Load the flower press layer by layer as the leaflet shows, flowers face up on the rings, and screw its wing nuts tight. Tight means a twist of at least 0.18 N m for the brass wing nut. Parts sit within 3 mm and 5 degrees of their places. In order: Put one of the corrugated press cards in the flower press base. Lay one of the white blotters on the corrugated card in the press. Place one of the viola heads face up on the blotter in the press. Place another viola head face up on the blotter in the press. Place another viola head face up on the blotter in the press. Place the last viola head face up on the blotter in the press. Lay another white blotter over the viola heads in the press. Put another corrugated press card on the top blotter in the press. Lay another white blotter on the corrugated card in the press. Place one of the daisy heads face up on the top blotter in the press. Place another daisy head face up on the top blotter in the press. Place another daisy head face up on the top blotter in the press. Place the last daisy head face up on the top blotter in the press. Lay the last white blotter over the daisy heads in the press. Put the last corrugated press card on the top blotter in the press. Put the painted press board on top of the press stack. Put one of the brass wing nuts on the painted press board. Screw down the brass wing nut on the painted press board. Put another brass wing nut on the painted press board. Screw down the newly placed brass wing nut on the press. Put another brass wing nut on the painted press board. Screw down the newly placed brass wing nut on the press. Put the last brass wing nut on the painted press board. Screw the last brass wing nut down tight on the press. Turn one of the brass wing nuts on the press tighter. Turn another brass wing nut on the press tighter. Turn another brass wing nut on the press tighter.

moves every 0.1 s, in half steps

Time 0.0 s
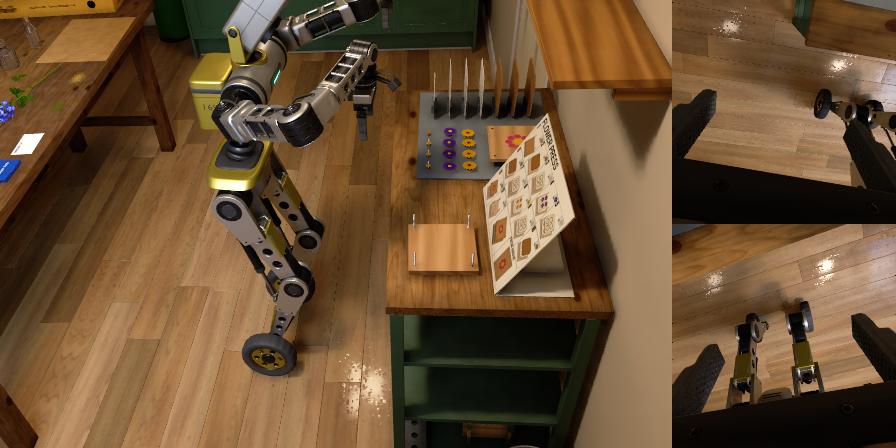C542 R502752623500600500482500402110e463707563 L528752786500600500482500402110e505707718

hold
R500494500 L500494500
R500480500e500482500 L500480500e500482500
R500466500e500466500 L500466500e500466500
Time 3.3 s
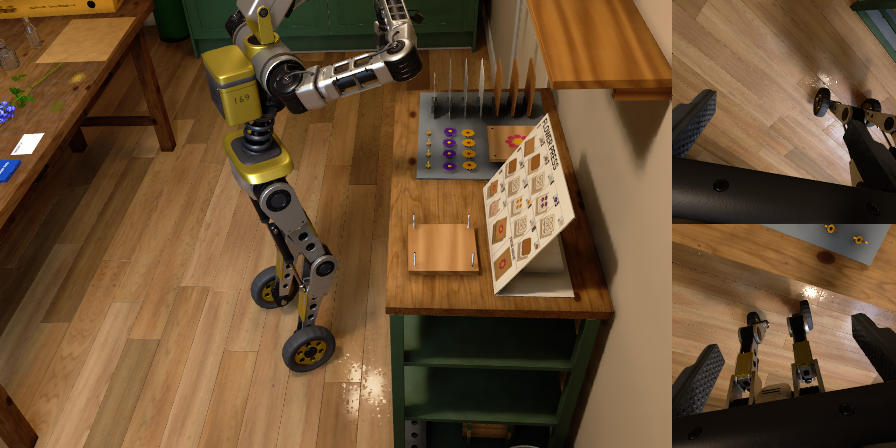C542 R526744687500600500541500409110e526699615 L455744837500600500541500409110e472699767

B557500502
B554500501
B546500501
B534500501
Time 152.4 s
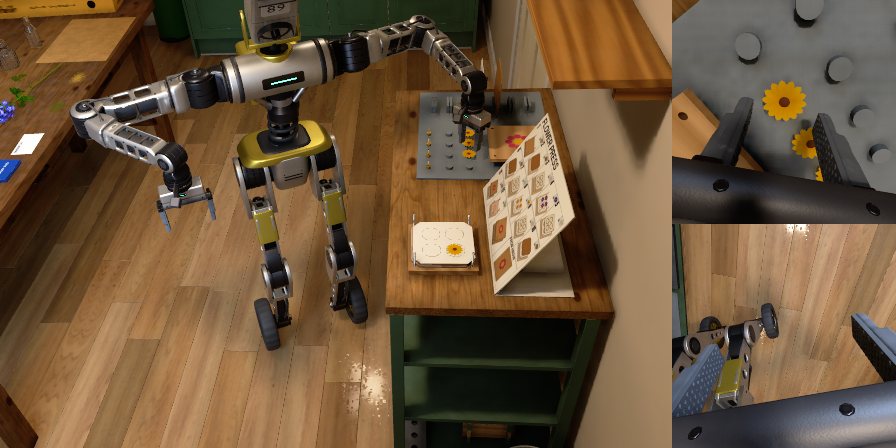C542 R381788576500600500405500470110e321726616 L581804664500600500439500579052e549737728

hold
hold
L500516500
L500530500
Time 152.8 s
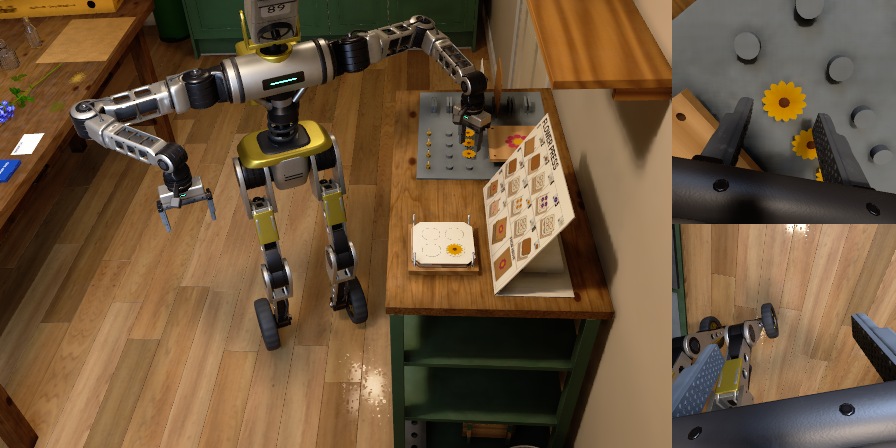C542 R380788576500600500405500470110e321726616 L581804664500600500439500579052e549737728

L500532500
L500526500
L500516500
hold
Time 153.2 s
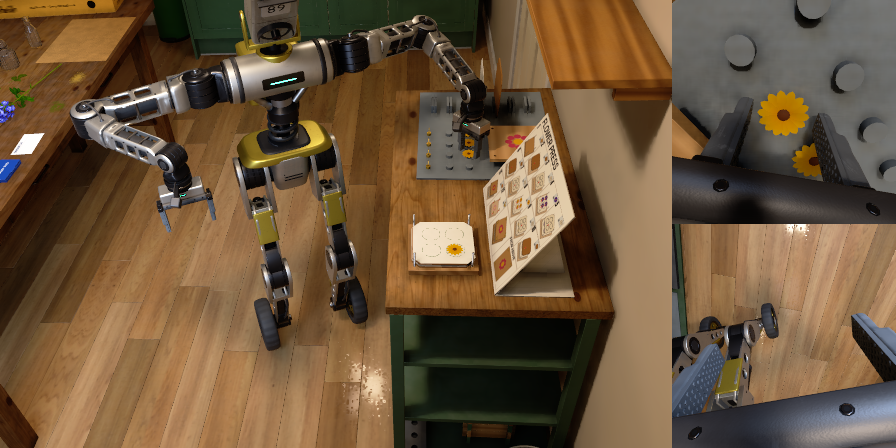C542 R380788576500600500405500470110e321726616 L581811664500600500439500579052e550737727

L500500500500502500500
hold
hold
L498500499500500500487
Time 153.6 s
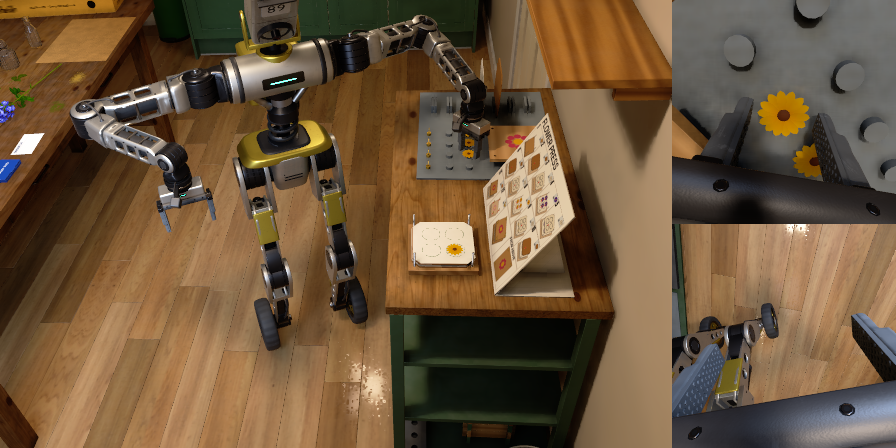C542 R380788576500600500405500470110e321726616 L581811664500600500440500580052e550737727

hold
L500500500
hold
hold
hold
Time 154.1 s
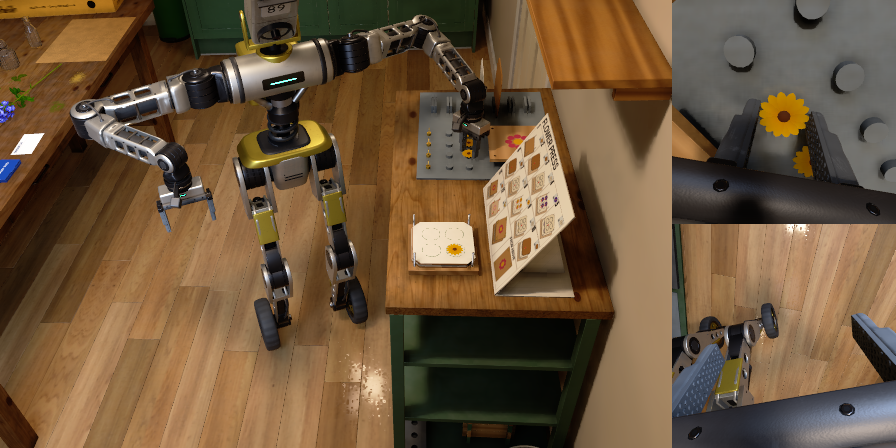C542 R380788576500600500405500470110e321726616 L581811664500600500440500580040e551737727

L500466497e495502506
L498434490e495500506
L490428465e512498486
L482438435500498500500e534492460
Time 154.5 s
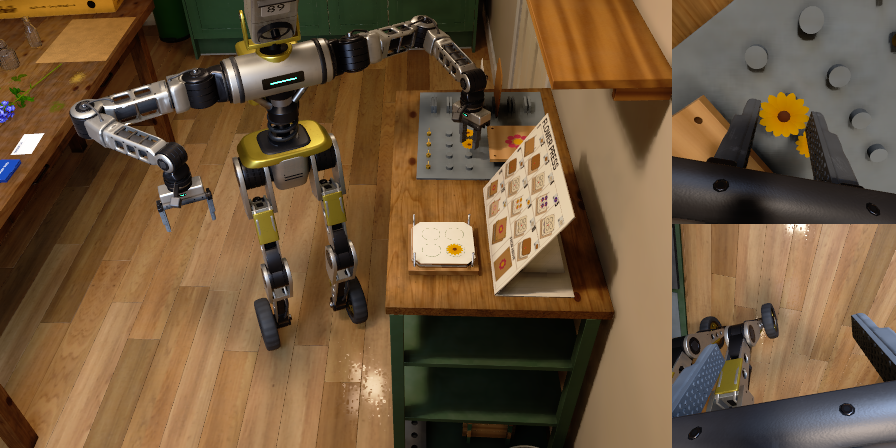C542 R380788576500600500405500470110e321726616 L580798659500600500439500580041e551737727

L475462408e550484438
L470484396e557476420
L468496392
L468496392500498500500
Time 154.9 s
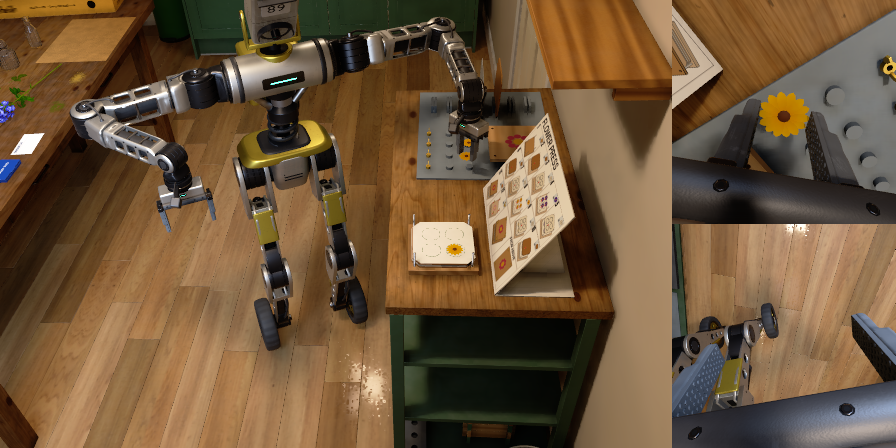C542 R380788576500600500405500470110e321726616 L574795640500600500439500579041e562732710

L468496392
L468496392
L468496392
L468496392499498502500
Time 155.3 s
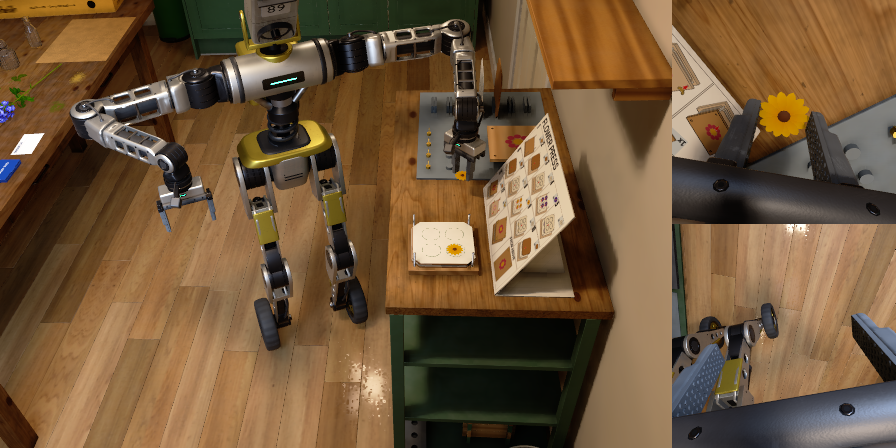C542 R380788576500600500405500470110e321726616 L567794613500600500438500579041e570723686

L470496390e500472385
L471494392e491474387
L470494393e481480389
L468496392e471486392
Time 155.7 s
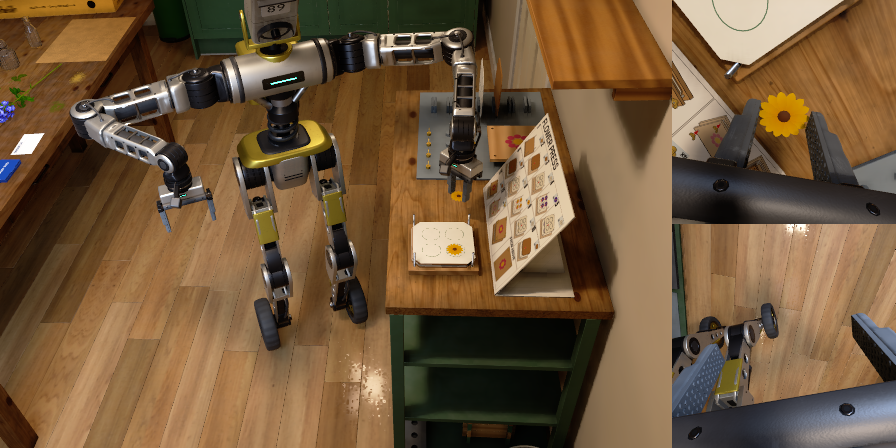C542 R380788576500600500405500470110e321725616 L560793589500600500437499578041e568718661

L468500392498498499500
L470508399
L480538428
L490566460
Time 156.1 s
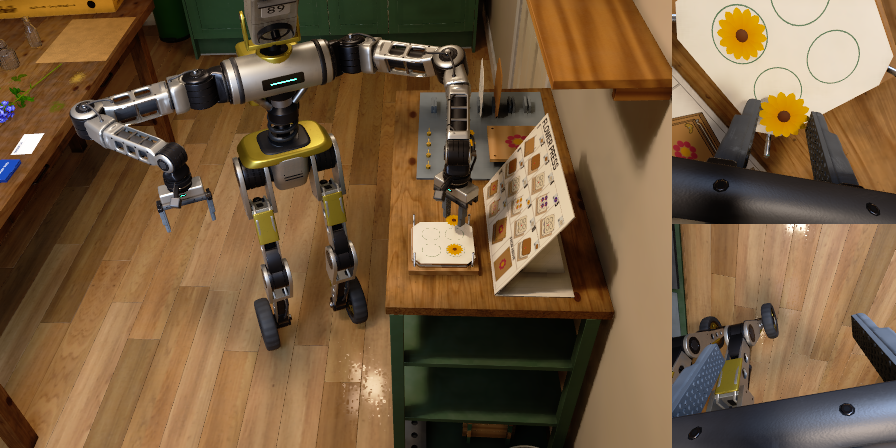C542 R380788576500600500405500470110e321726616 L555796572500600500437500577041e560720640

L499564486
L501540498
L500518500
hold
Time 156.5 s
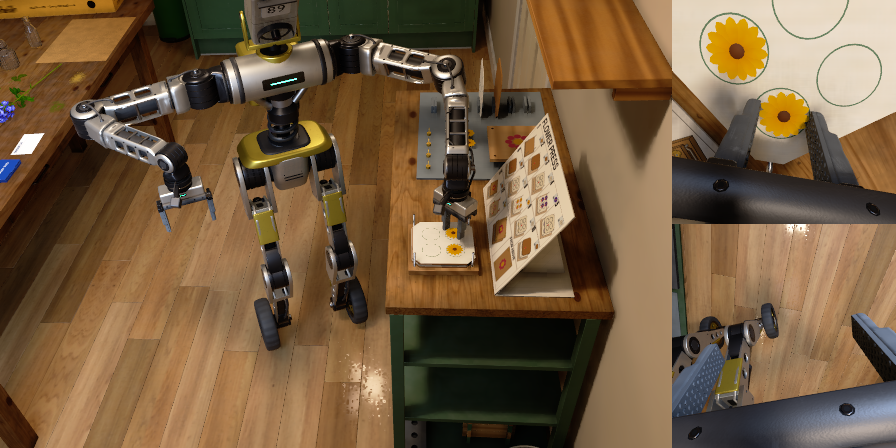C542 R380788576500600500405500470110e321726616 L555806570500600500437500577041e558725637

hold
hold
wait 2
L502500501500500500512
hold
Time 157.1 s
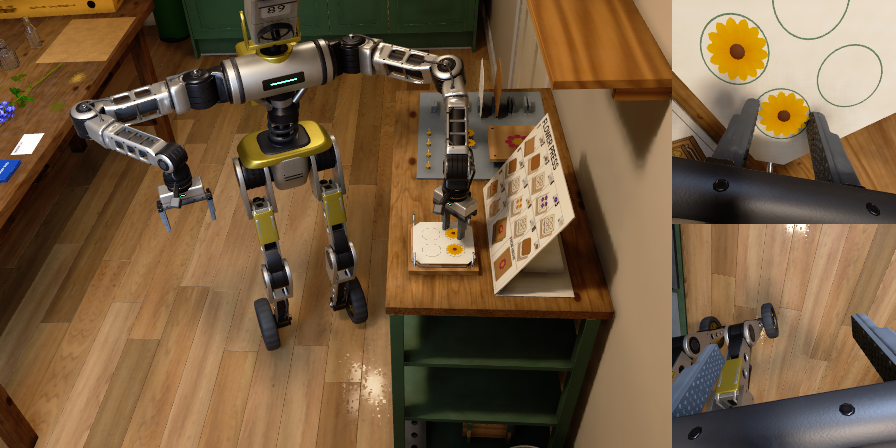C542 R380788576500600500405500470110e321726616 L555806570500600500437500577053e559725637

hold
hold
hold
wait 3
L500468506
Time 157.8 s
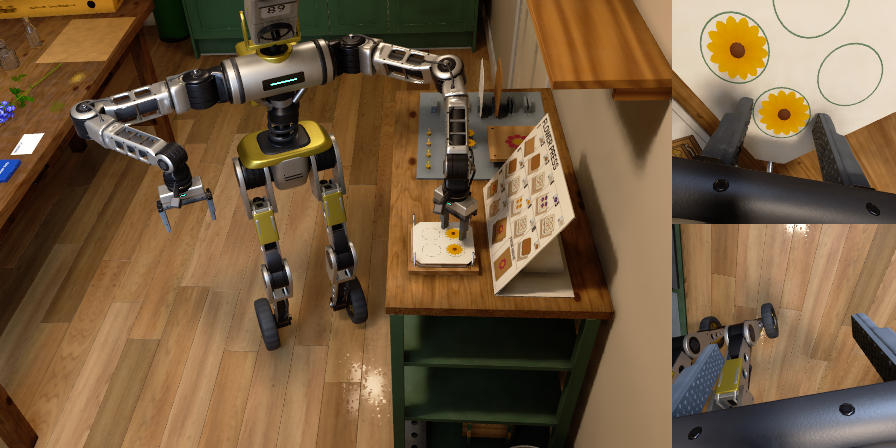C542 R380788576500600500405500470110e321726616 L555805570500600500437500578053e559725637

L503440515e513464524
L512442547
L522464582
L530486601
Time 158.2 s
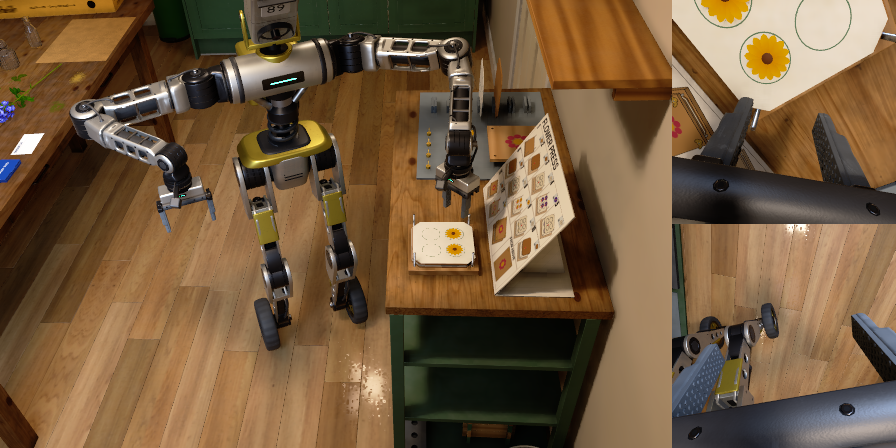C542 R380788576500600500405500470110e321726616 L558795583500600499437501577053e564719649

L529498605
L527506607502502501500
L529506605
L530506607
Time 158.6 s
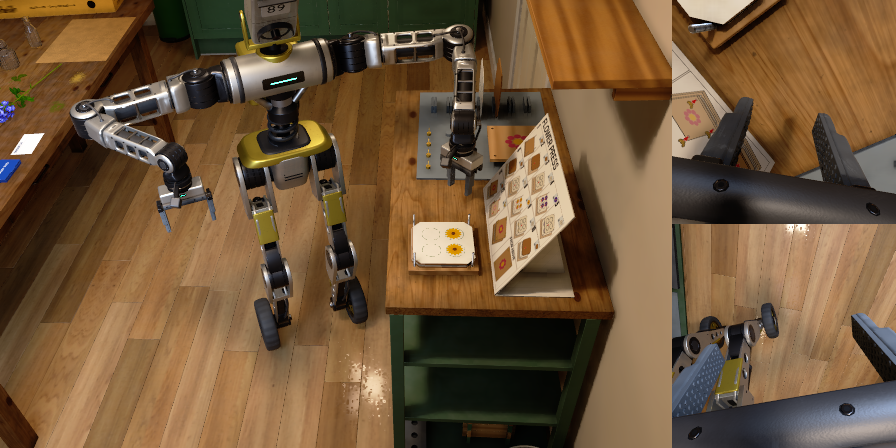C542 R380788576500600500405500470110e321726616 L564796606500600500437500578053e570721672

L530506607
L527506607
L527504607
L529504605501502498500e468536606
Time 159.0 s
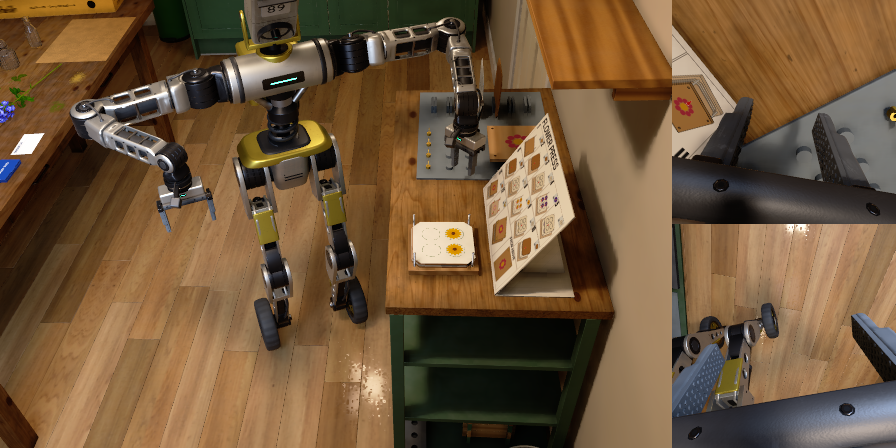C542 R380788576500600500405500470110e321726616 L571797629500600499438501578053e568727697

L529506605e459540607
L529508605502502501500e451540598
L529506608
L529506605
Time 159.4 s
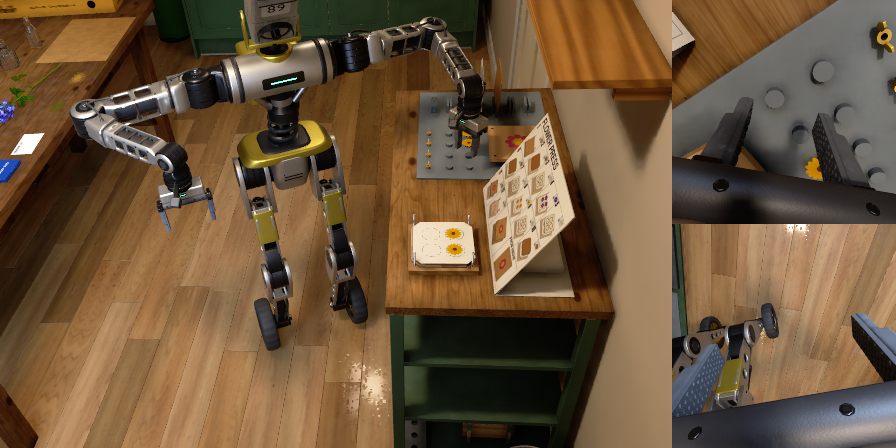C542 R380788576500600500405500470110e321726616 L577798652500600500439500579053e557735719

L530506607
L530506607e437512568
L527508601501502498500e439514556
L521522578
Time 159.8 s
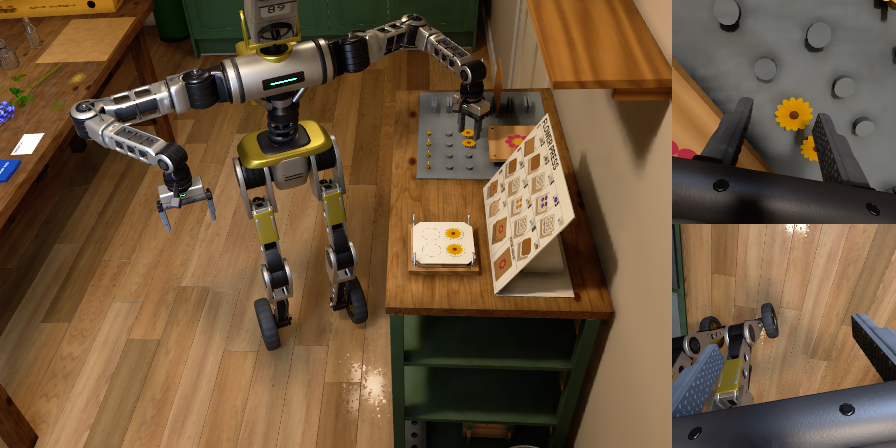C542 R380788576500600500405500470110e321726616 L582800674500600500439500579053e544738733

L514532549
L506524524
L502508507
hold
hold
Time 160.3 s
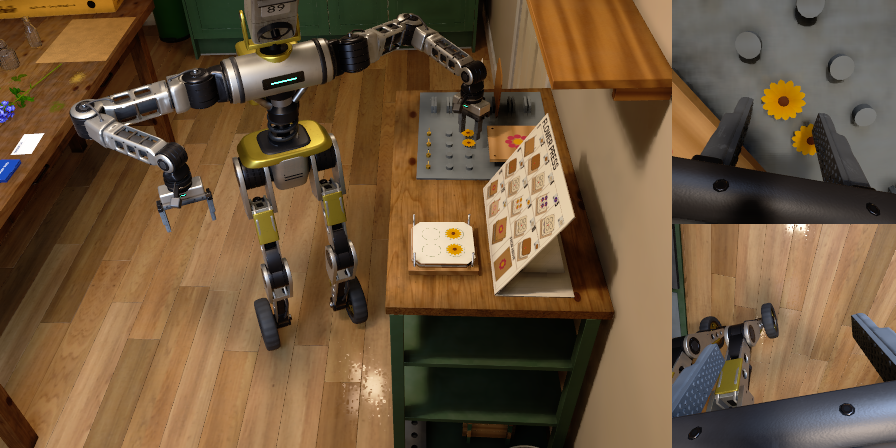C542 R380788576500600500405500470110e321726616 L583804679500600500439500580053e540738736

L500516500
L500530500
L500532500
L498526499e501512496
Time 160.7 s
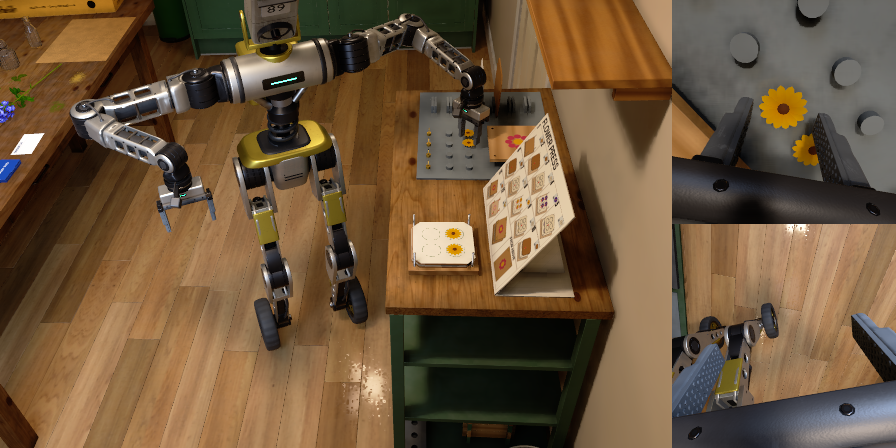C542 R380788576500600500405500470110e321726616 L583808679500600500439500580053e541738735

L500516500e498510499
hold
L500500500
hold
L500500500500500500486
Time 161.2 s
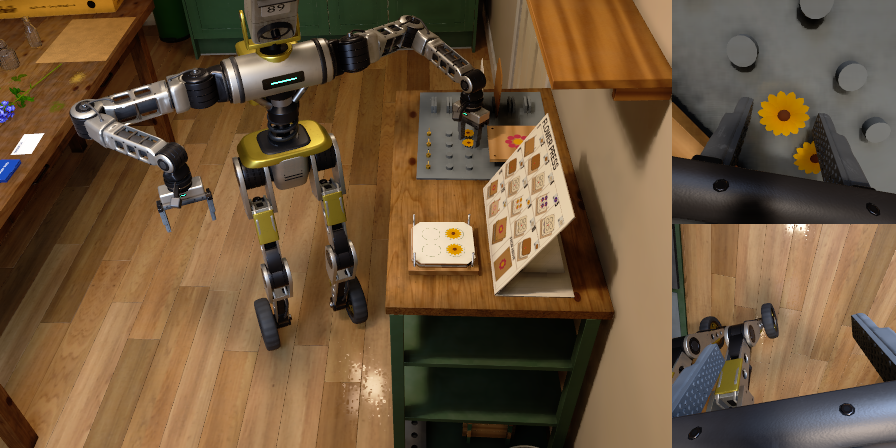C542 R380788576500600500405500470110e321726616 L584811679500600500439500579053e541740735

hold
hold
hold
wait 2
L500468497
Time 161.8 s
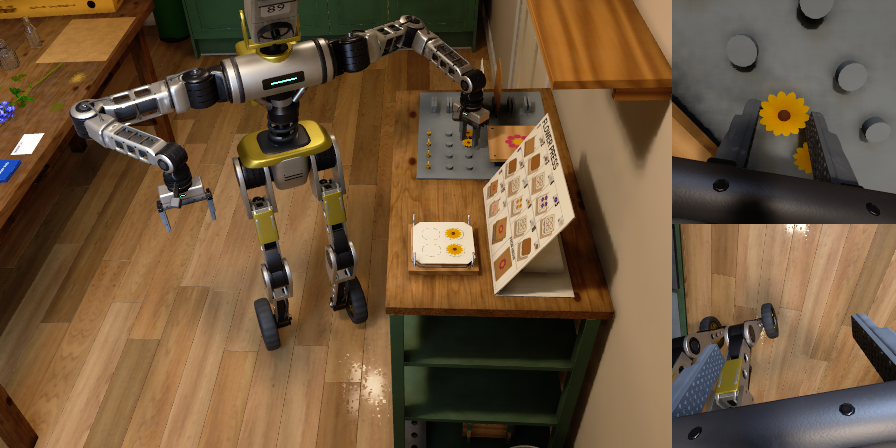C542 R380788576500600500405500470110e321726616 L584811679500600500439500579040e541740735

L496438489
L486428464e511492493
L476438438e529500475
L470462414
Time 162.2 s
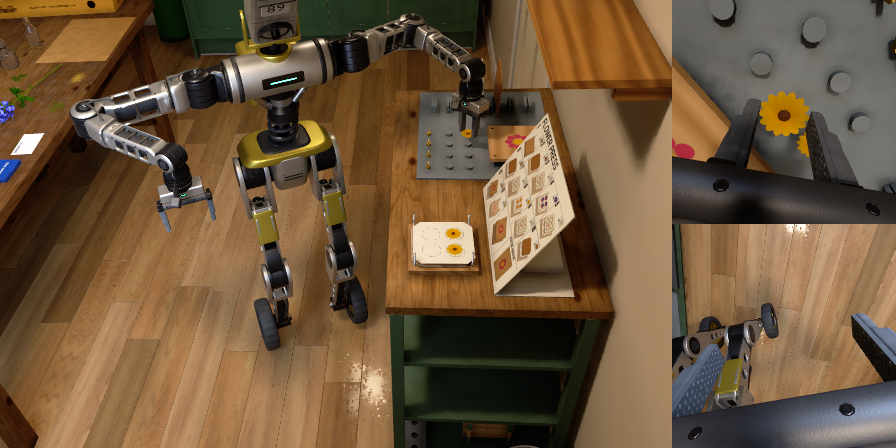C542 R380788576500600500405500470110e321726616 L581797672501600500439500579040e544738733

L463484401499498502500
L462496397
L462498397
L460498398500500500500
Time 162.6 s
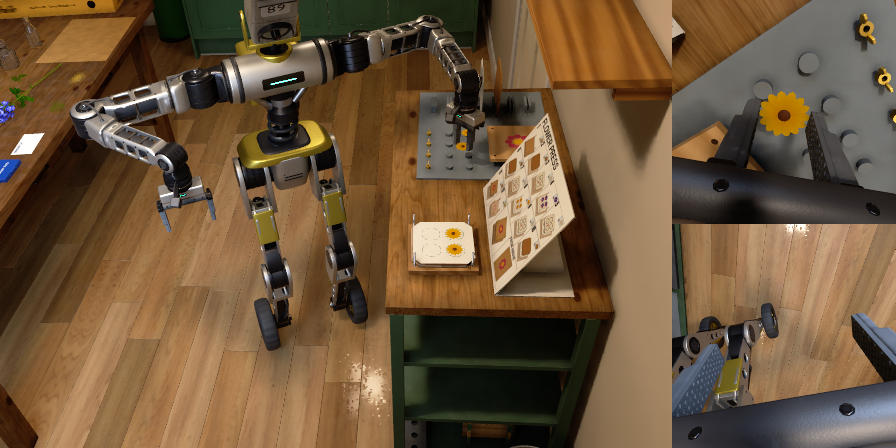C542 R380788576500600500405500470110e321726616 L574795653500600500439500579040e557734720

L462496397
L462496397
L460498398500498500500
L460498398
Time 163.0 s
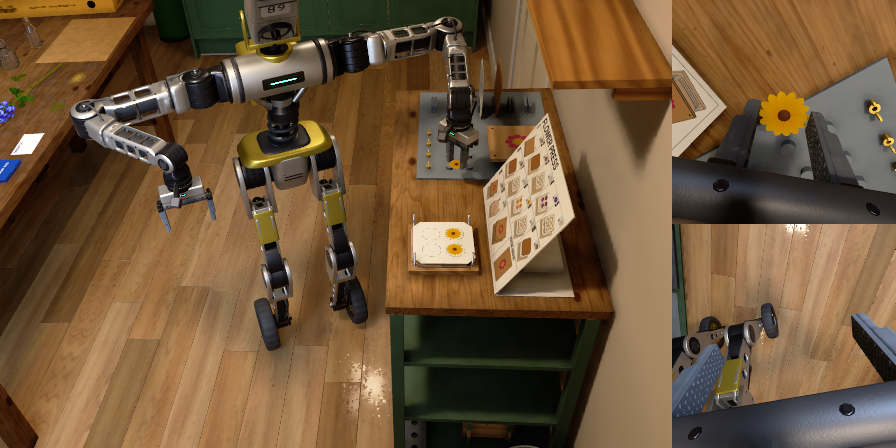C542 R380788576500600500405500470110e321726616 L565794627500600501438500579040e568727698

L462496397
L462496397e509466387
L462496397e499466387
L463496398e489472389
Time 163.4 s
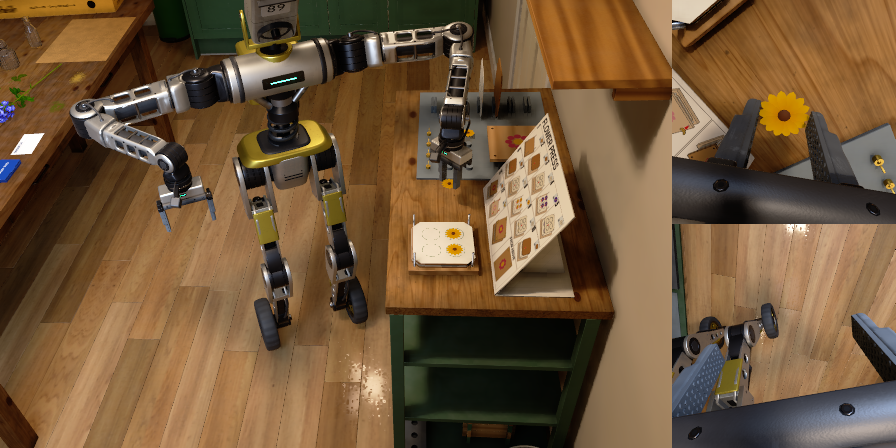C542 R380788576500600500405500470110e321726616 L557794608500600501438500578040e570720673

L463496398500498500500
L462496397
L460496398
L460496398497500500500
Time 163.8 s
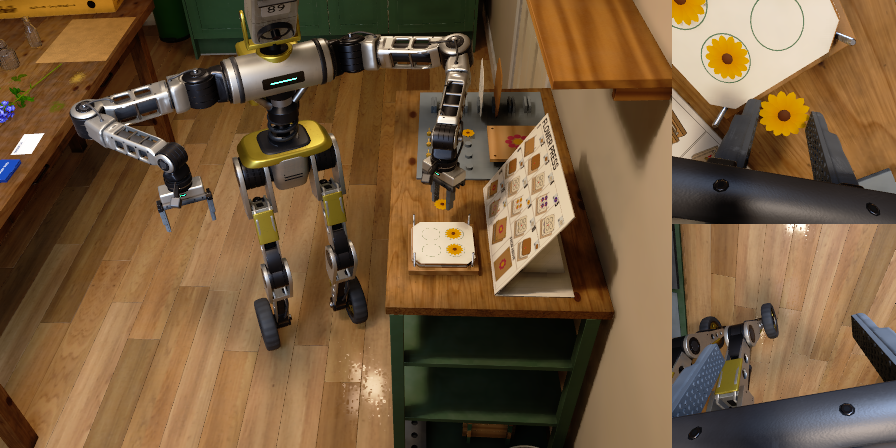C542 R380788576500600500405500470110e321726616 L548793583500600501437499578040e564718649

L462498397e450502405
L463504398e440504404
L464512404498498499500
L475540434
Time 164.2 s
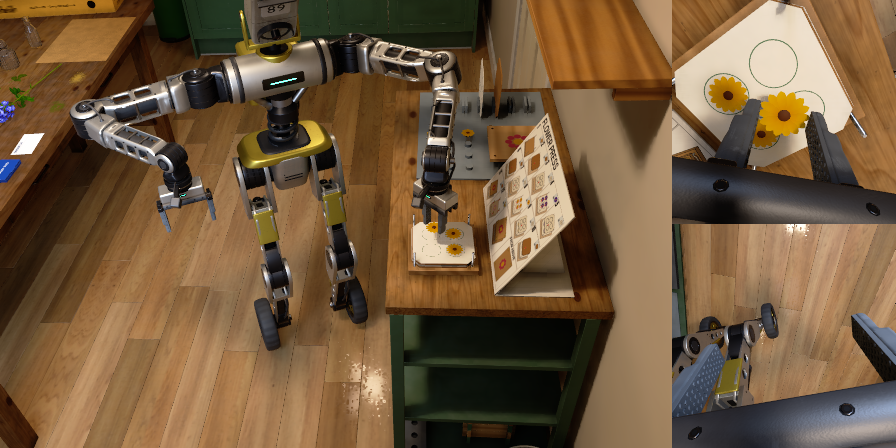C542 R380788576500600500405500470110e321726616 L540794561500600501437500577040e552719629

L487566466
L499562489
L501538496
L503516500
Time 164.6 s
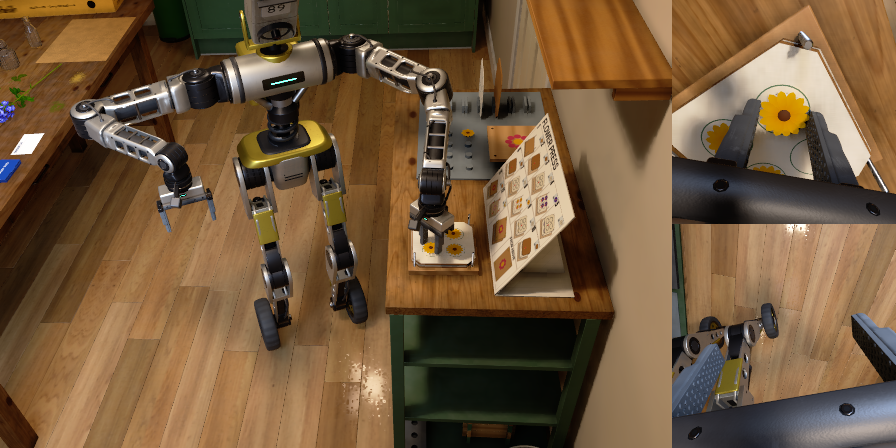C542 R381788576500600500405500470110e321726616 L538805556500600501436500577040e547727623

hold
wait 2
L500500500
hold
L500500500500500500512
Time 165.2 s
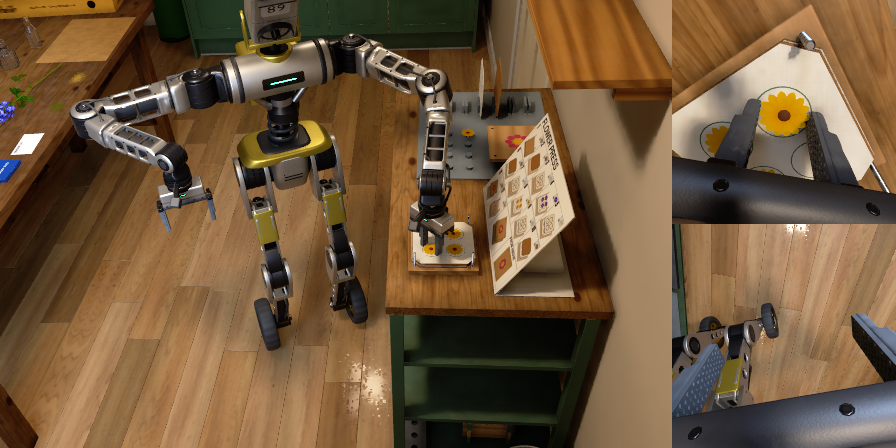C542 R380788576500600500405500470110e321726616 L539806556501600500436500577040e547727623

hold
hold
hold
hold
hold
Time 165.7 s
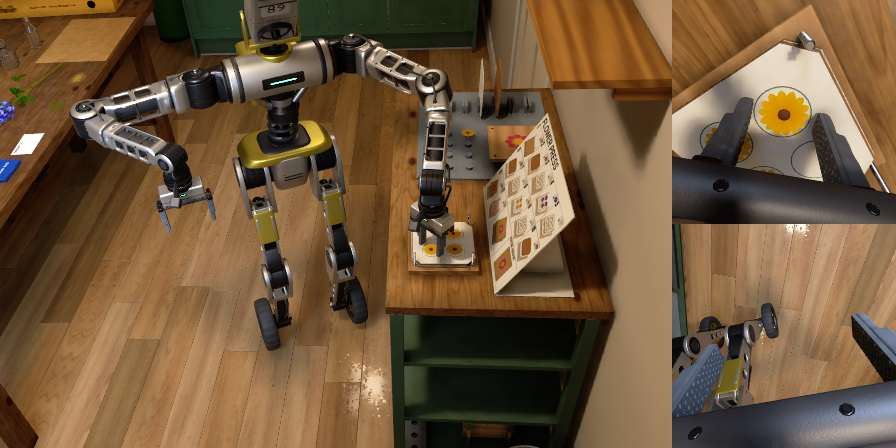C542 R380788576500600500405500470110e321726616 L539806556501600500436500577052e547727623

L502470504
L506442515500496500500
L517442545500484500500e541456545
L525460576502476501500e555460571
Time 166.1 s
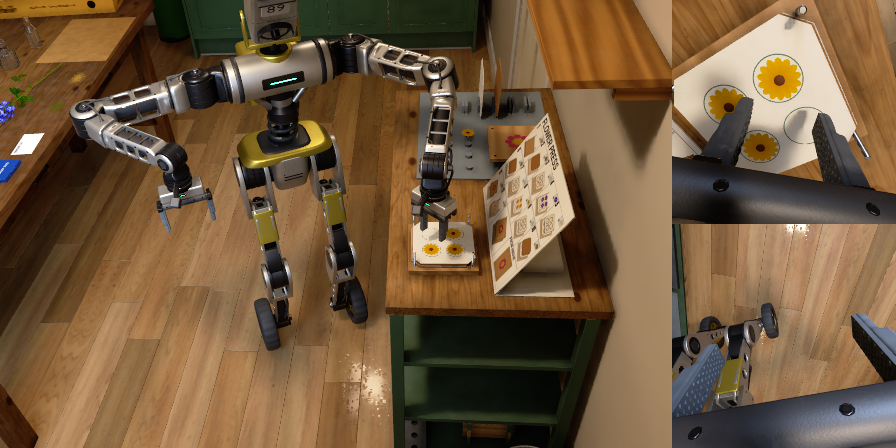C542 R380788576500600500405500470110e321726616 L541796563501600500431501572052e552721629

L533482594502470501500e559474585
L535498601500468500500e556488589
L535504604500466500500e549492594
L535504604502466501500
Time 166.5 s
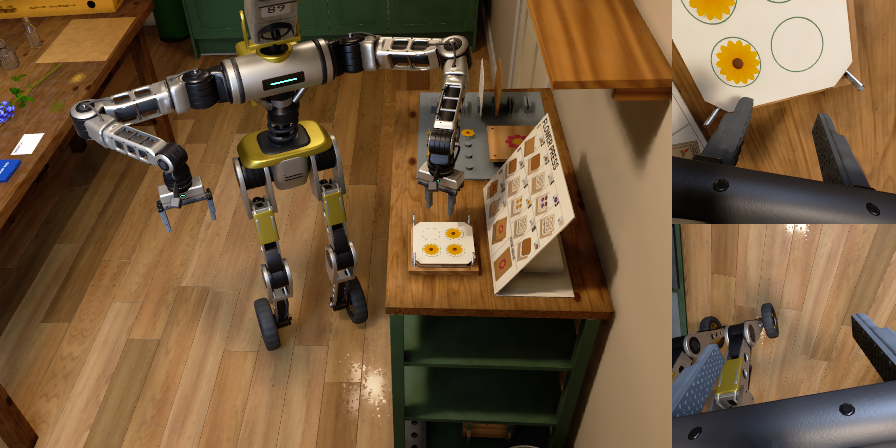C542 R380788576500600500405500470110e321726616 L548795584501600500415501553052e564717648

L535506604502468501500
L537506602502468501500
L537506602502466501500
L535506601500466500500
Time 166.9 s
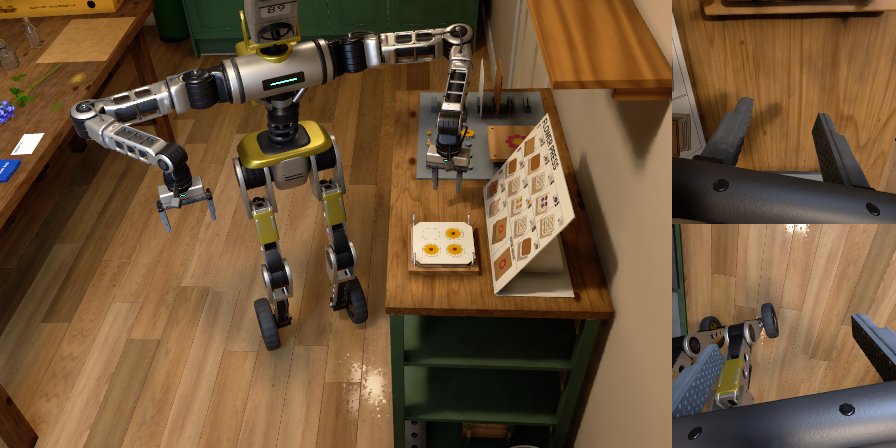C542 R380788576500600500405500470110e321726616 L556796606500600500405500531052e570720671

L535504601501468498500
L535504601503468500500
L537504602502468501500
L537504602500468500500
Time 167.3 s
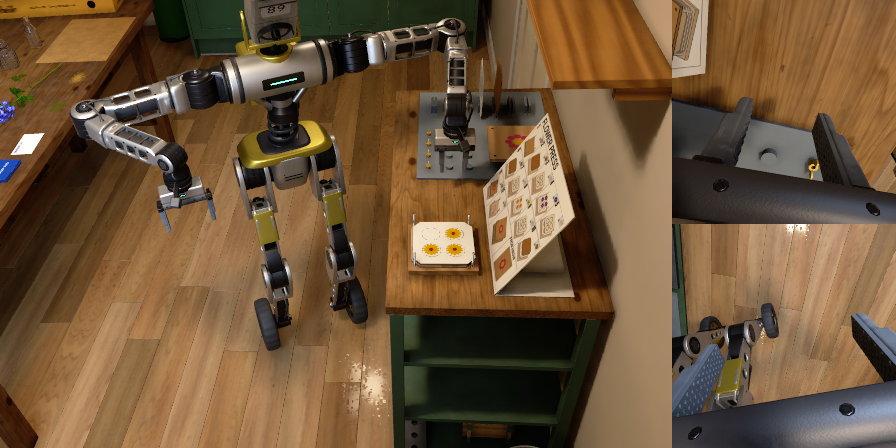C542 R380788576500600500405500470110e321726616 L563797626500600500400500510052e568727696

L534504602500468500500e458542608
L534504602501466498500e450542599
L535506601503466500500e445536590
L537506602502468501500e439528584
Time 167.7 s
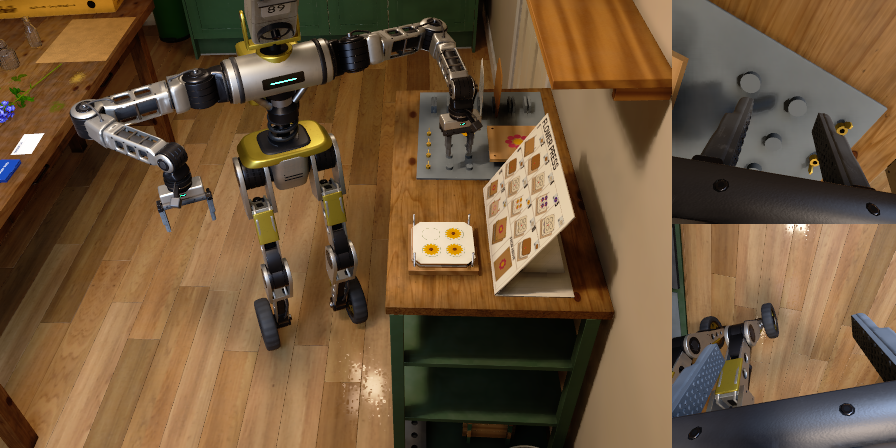C542 R380788576500600500405500470110e321726616 L571798651500600500402500482052e557736719

L535506601500468500500e437522575
L534504602501468498500e435516568
L535504601500468500500e438512555
L537504602500466500500e440508549
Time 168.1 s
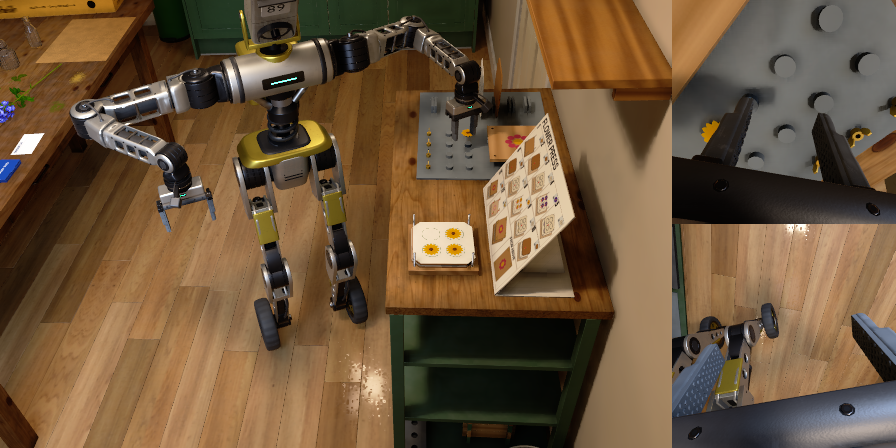C542 R380788576500600500405500470110e321726616 L578799673500600499409500458052e543740734

L537506602501466498500e446506538
L533508597503470500500e454508529
L526520572502476501500e469508518
L517532545500484500500
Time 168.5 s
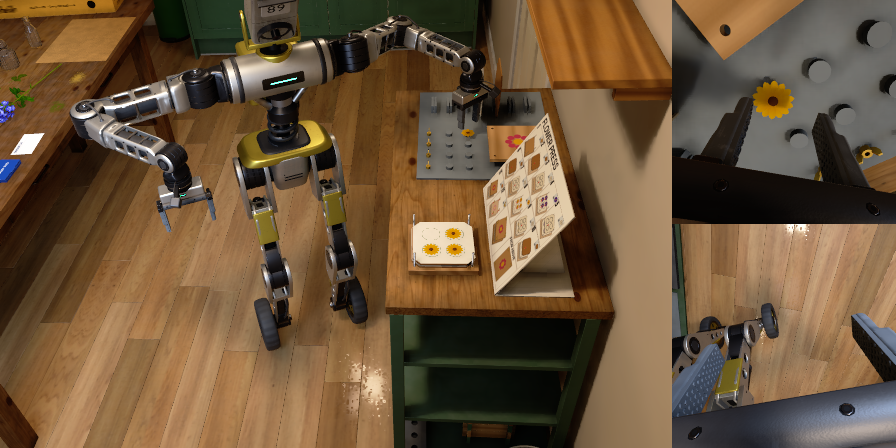C542 R380788576500600500405500470110e321726616 L585802691500600500420500440052e533741740

L509524521
hold
L500500500
hold
L500502500
